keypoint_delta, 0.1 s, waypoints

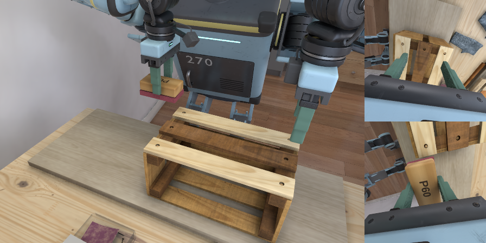R -45 311 601, 0 100 2, -40 1 -92, 51. L 217 276 389, 0 100 0, -40 -1 -92, 75. Base. Camera 538, 1 58 82, 100 -2 0

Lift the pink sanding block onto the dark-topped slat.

R520500461496500489504500507 L500500499 B500500500
